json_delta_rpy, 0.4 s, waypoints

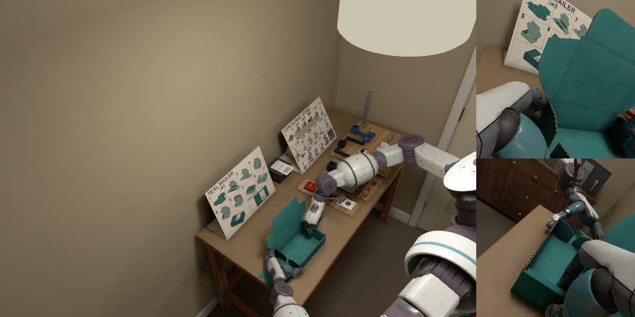R 616 33 30, 0 0 -100, -4 100 0, 0, tips 23 50 152, 24 77 153, 9 55 83. L 604 241 22, 3 -85 -53, -100 -3 -1, 119, tips 21 19 148, 29 -142 145, 6 -137 151. Base. Camera 35 973 1493, 56 -49 -66, -71 -70 -8

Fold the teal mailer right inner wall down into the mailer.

{"right": {"position": {"x": -0.2, "y": 1.8, "z": 0.6}, "rotation": {"roll": 0.1, "pitch": 0.0, "yaw": 0.1}, "thumb": {"thumb_x": 2.7, "thumb_y": 24.3, "thumb_z": -9.8}, "index": {"index_x": 2.8, "index_y": -17.3, "index_z": -6.0}, "middle": {"middle_x": 0.0, "middle_y": 0.1, "middle_z": -1.8}}, "left": {"position": {"x": -0.4, "y": -1.6, "z": -0.3}, "rotation": {"roll": 0.0, "pitch": 0.0, "yaw": -0.1}, "thumb": {"thumb_x": 1.1, "thumb_y": -1.6, "thumb_z": 0.6}, "index": {"index_x": 0.2, "index_y": -0.2, "index_z": -0.4}, "middle": {"middle_x": 0.0, "middle_y": 1.0, "middle_z": 0.0}}}
